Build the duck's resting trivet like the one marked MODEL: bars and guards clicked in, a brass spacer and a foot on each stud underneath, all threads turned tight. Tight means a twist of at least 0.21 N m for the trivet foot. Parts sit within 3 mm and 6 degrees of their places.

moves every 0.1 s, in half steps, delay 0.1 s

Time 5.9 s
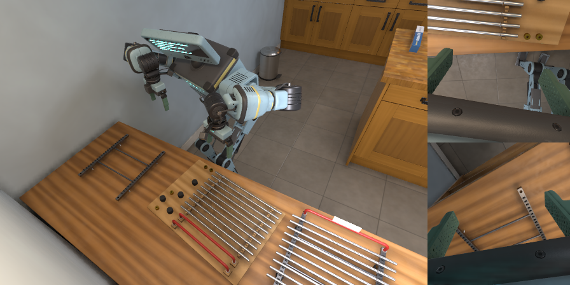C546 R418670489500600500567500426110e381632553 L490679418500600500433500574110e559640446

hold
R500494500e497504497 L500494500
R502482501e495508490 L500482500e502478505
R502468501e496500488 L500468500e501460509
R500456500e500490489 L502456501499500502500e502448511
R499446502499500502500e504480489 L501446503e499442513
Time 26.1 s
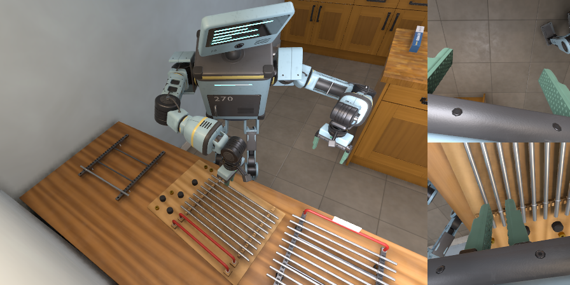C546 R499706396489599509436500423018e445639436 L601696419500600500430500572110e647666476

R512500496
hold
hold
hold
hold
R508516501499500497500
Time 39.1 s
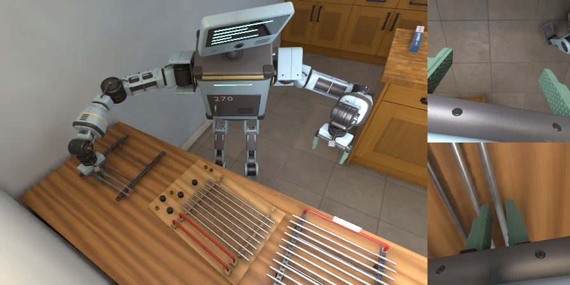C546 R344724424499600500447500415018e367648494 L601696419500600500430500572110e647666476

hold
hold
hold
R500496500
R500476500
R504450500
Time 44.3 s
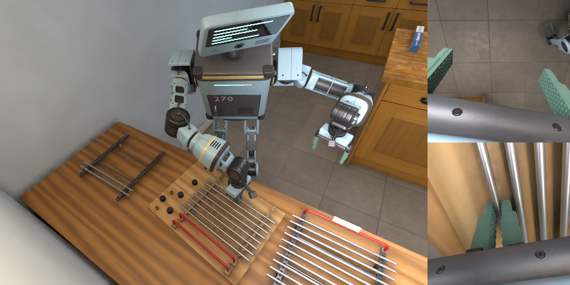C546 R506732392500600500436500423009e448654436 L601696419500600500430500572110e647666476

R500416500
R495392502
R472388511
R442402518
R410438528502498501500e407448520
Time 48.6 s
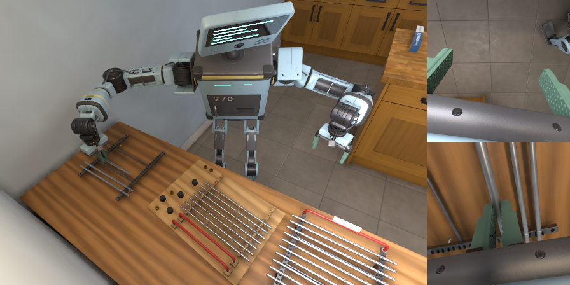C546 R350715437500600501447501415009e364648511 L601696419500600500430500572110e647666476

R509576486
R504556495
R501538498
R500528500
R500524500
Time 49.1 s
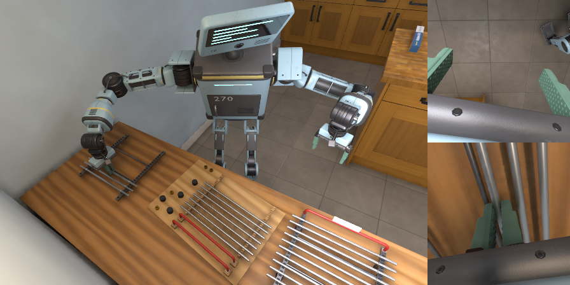C546 R352729436500600500447500415009e364650507 L601696419500600500430500572110e647666476

R500510500
R500504500
hold
R500502500
hold
hold
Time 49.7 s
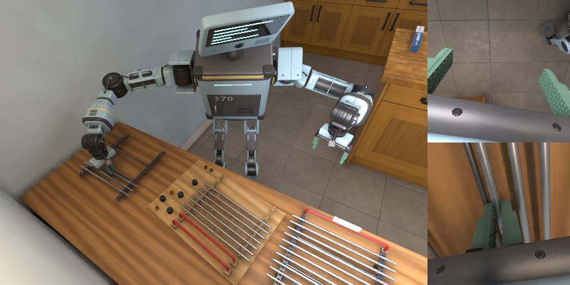C546 R352730436499600500447500415009e364650507 L601696419500600500430500572110e647666476

R500500500
hold
hold
hold
R500500500500500500510
R500500500500500500509
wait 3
R500482500
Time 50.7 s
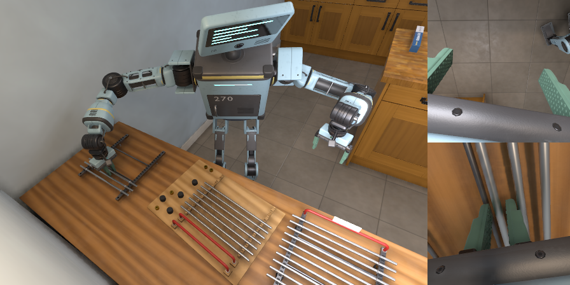C546 R351730436499600500447500415019e364650507 L601696419500600500430500572110e647666476

R502460501
R522436493
R547420484
R577434472501502503500
R602462462503504503500
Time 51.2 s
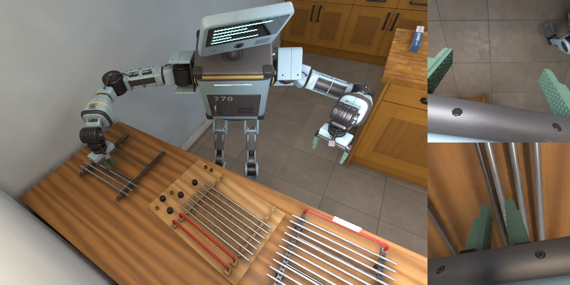C546 R359715433499600500447500415018e364648508 L601696419500600500430500572110e647666476

R615478456504504501500
R617480457504504501500e513486439
R618482460503504503500e518484430
R619480458501504503500e524486426
R619484458501504503500e531488420
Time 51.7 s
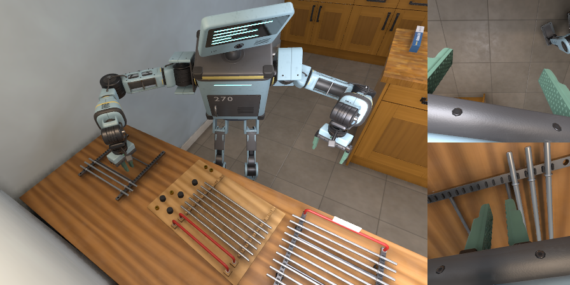C546 R387709423496600503444500417018e367645494 L601696419500600500430500572110e647666476

R617488457501504503500e539486414
R617492457503504503500
R619490458
R619494458502504501500
R619494458502504501500e571492416
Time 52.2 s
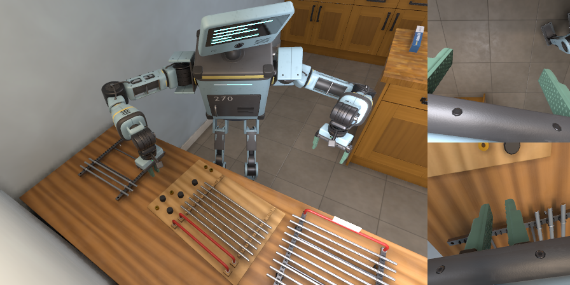C546 R423705410493600505441500419018e383642466 L601696419500600500430500572110e647666476

R619498458501504503500e581490418
R619498458501502503500e590494421
R619500458501502503500
R619502458501504503500
R618502460
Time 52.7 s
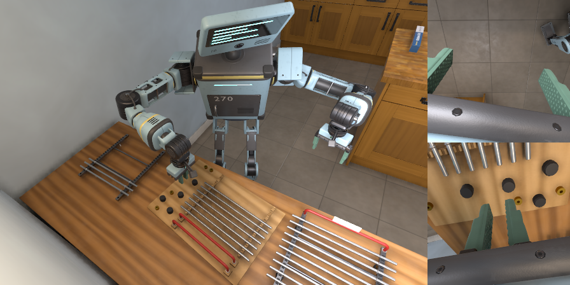C546 R455705398490599507438499421018e409641445 L601696419500600500430500572110e647666476

R618502460502502501500
R616502459502502501500
R612504459499502502500
R589504468499502502500
R562502479
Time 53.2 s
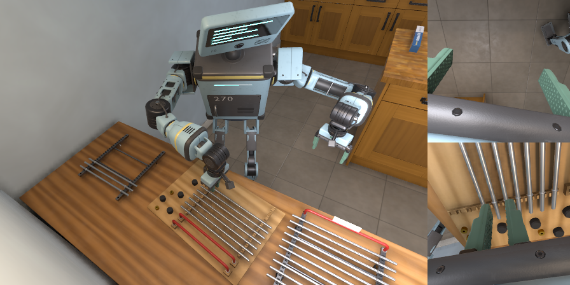C546 R487706388489599509436500423018e441644436 L601696419500600500430500572110e647666476

R530502488
hold
R500500500
R500500500
hold
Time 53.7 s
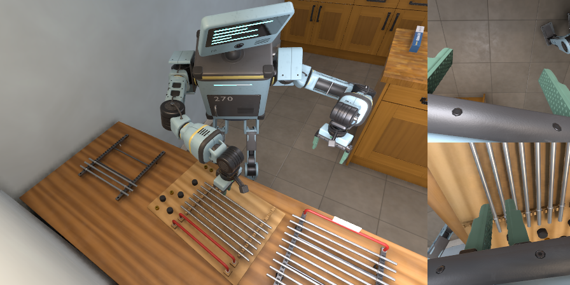C546 R493706386489599509436499423018e446645436 L601696419500600500430500572110e647666476

R506514500499500497500
R515532501496500494500
R528556504491500490500
R539578504488500487500
R535588505489500489500
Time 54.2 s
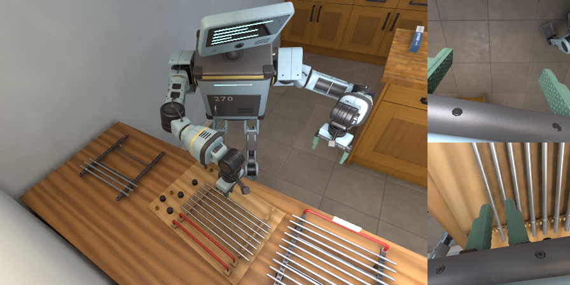C546 R496713386493600505436499423018e445648436 L601696419500600500430500572110e647666476

R525584503492500493500
R512568502
R504546501
R500524500501500498500
R500508500
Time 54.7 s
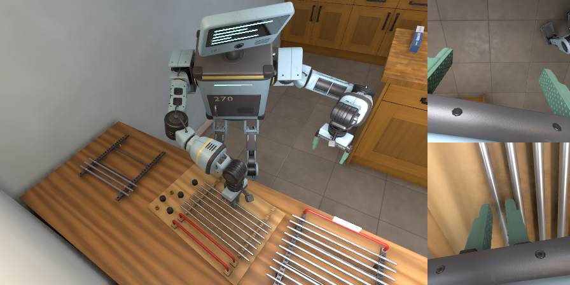C546 R502733387499600500436499423018e447660437 L601696419500600500430500572110e647666476

hold
hold
hold
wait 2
R497500501
hold
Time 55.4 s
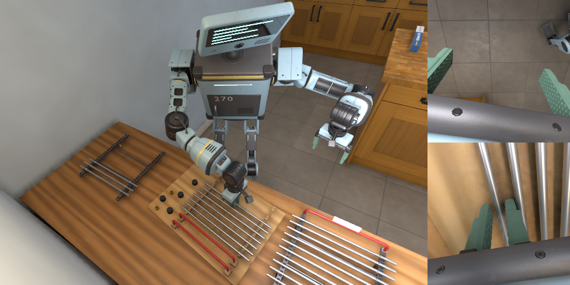C546 R502733387499600500436500423018e447660437 L601696419500600500430500572110e647666476

hold
hold
R500498500500500500482
hold
R499500497
hold
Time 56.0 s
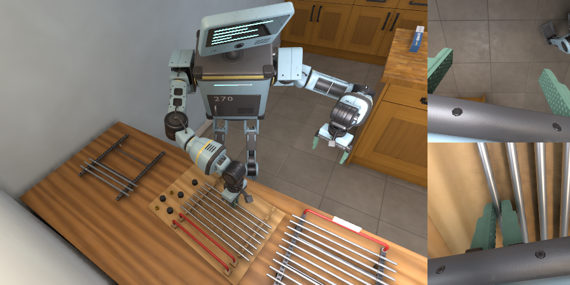C546 R501733387500600500436500423009e447660437 L601696419500600500430500572110e647666476

R500492500
R500472500
R498442499e491460495
R498408499
R490390505
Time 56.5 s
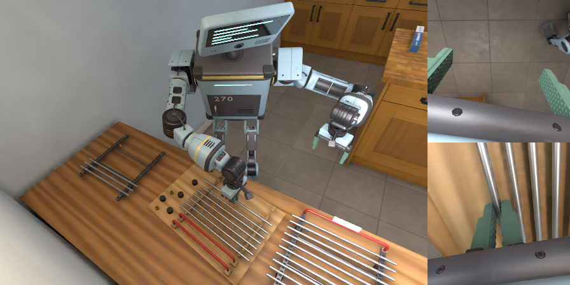C546 R501724387499600500436499423009e445656436 L601696419500600500430500572110e647666476

R468390516
R439412526
R409448536500498500500
R389478543502496501500
R384492545
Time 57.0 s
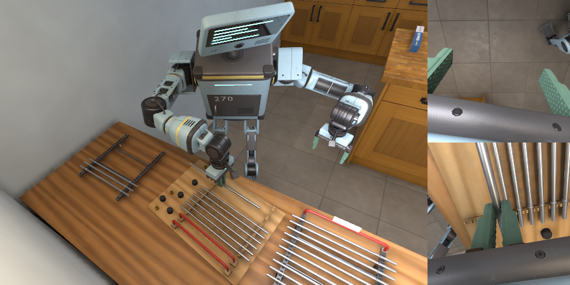C546 R486702393499600499437499422009e428641438 L601696419500600500430500572110e647666476

R383498547502498501500
R383500547500496500500
R381500547500496500500e398496566
R381500547502496501500e406494573
R383500549502496501500e412500580
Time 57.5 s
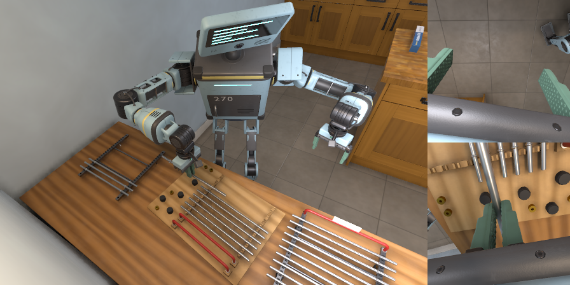C546 R451701407500600500440499420009e392640456 L601696419500600500430500572110e647666476

R383498547502496501500e418506584
R383502547502496501500e428510586
R386500546e434508593
R385500548500498500500e444506594
R383500547502496501500e453506593
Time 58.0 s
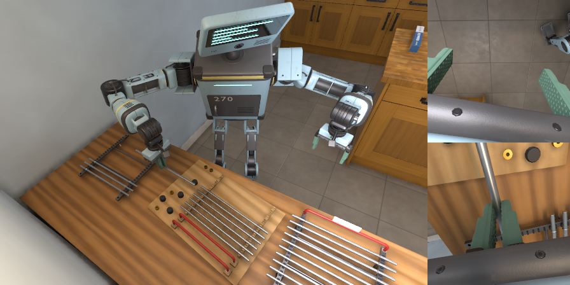C546 R422701419500600500442500418009e376642476 L601696419500600500430500572110e647666476

R383500547
R383502547499498502500
R384500545499498502500
R385500548500498500500
R385500548500498500500
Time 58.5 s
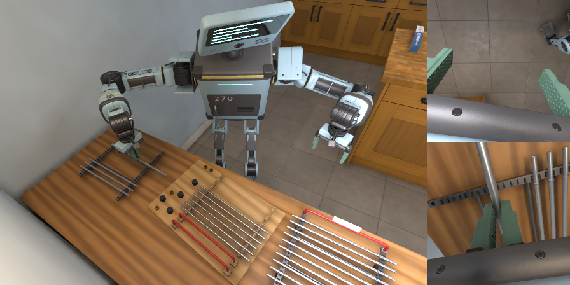C546 R390701432500600500445500417009e365645502 L601696419500600500430500572110e647666476

R383500547502498501500
R386500546502496501500
R388500545
R401502539499498502500
R426502530
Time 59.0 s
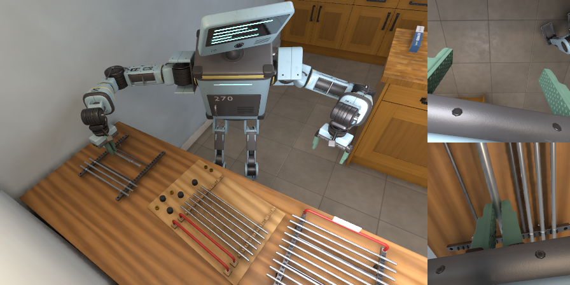C546 R359701445500600500447500415009e363647520 L601696419500600500430500572110e647666476

R454500519
R482498508
hold
R501500498
hold
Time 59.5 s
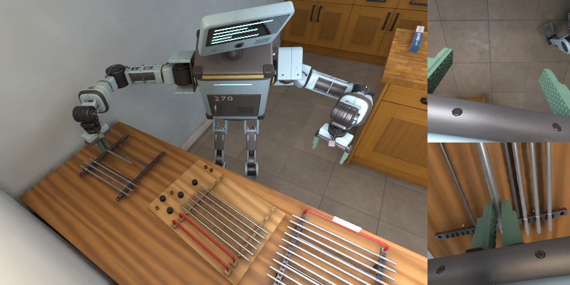C546 R351702448499600500447500415009e363647524 L601696419500600500430500572110e647666476

R501508496
R508528490
R513554482
R518584470
R518596470
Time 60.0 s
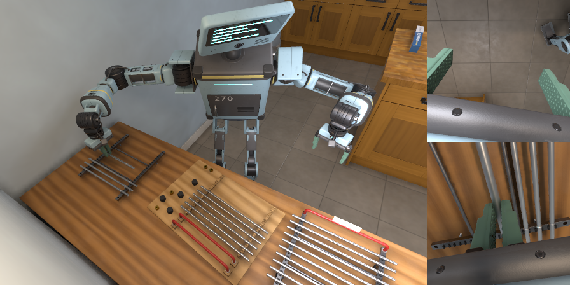C546 R353710445499600500447500415009e363648521 L601696419500600500430500572110e647666476

R512584481
R505564493
R501544498
R500528500
R500512500
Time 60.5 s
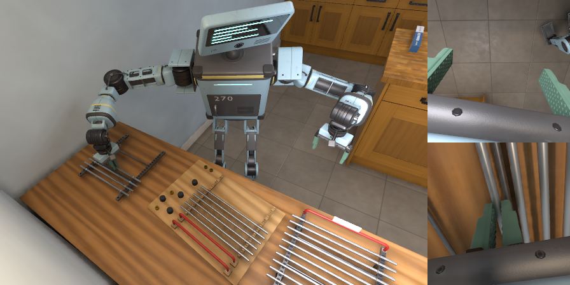C546 R355729442500600500447500415009e364650514 L601696419500600500430500572110e647666476

hold
hold
R498500499
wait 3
R500500500
hold
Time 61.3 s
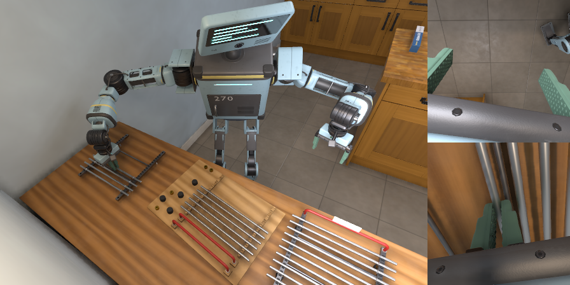C546 R355729442499600500447500415009e364650514 L601696419500600500430500572110e647666476

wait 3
R500500500500500500510
R500500500500500500509
hold
hold
R500492500
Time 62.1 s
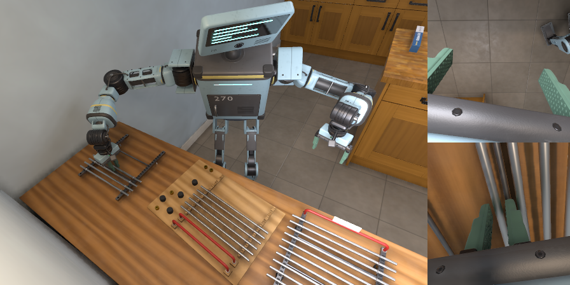C546 R355729442499600500447500415018e364650514 L601696419500600500430500572110e647666476

R500472500
R510448495
R532426484
R560426472502502501500
R589450459503502503500
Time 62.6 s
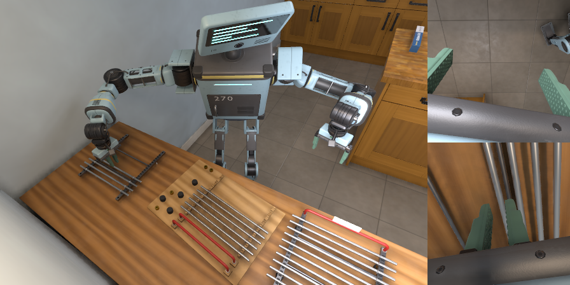C546 R359716439499600500447499415018e363649515 L601696419500600500430500572110e647666476

R607472449503502503500
R613480447502504501500
R612482449502504501500e514494424
R611482451503504503500
R612482449503504503500
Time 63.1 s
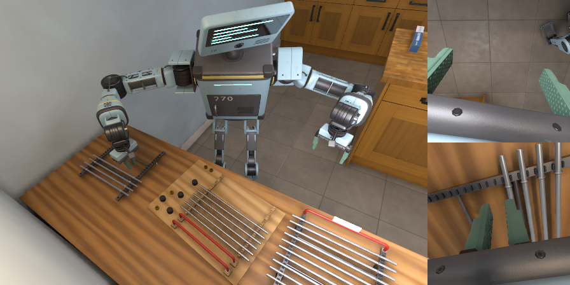C546 R388709426497600502444500417018e366648499 L601696419500600500430500572110e647666476

R612486449503504503500
R614490449501504503500
R614490448501504503500e554492405
R612492449501504503500e562490406
R612494449501504503500e569494411
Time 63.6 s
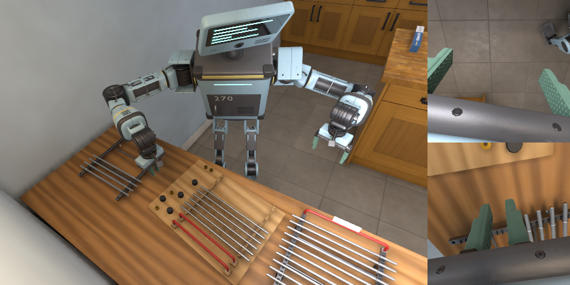C546 R419705412493600505441500419018e377647474 L601695419500600500430500572110e647666476

R614500449502504501500e575500415
R614496448502502501500
R612500449501502503500
R612500449501504503500
R612502449
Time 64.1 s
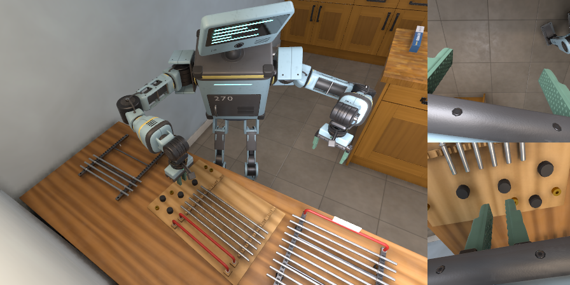C546 R450705398491599507439500421018e399646451 L601696419500600500430500572110e647666476

R614502449501502503500
R611502451501502503500
R609504450499502502500
R594504457499502502500
R568504468499502502500
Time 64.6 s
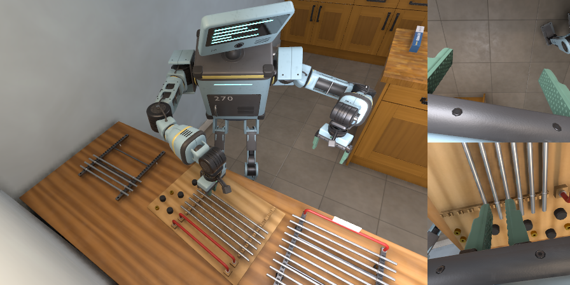C546 R481705384489599509437500423018e433648437 L601696419500600500430500572110e647666476

R539502481
R516500491
hold
R498500499
hold
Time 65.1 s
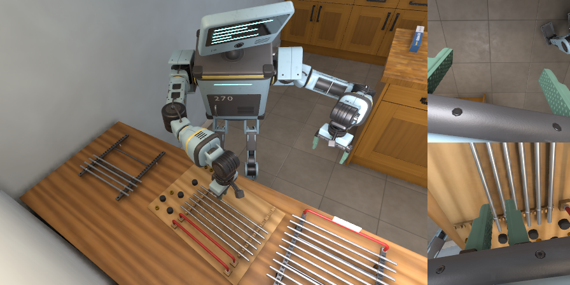C546 R488706381488599509436499423018e447648436 L601696419500600500430500572110e647666476

hold
R508518501499500497500
R518538503496500494500
R531564503491500490500
R539580504488500487500
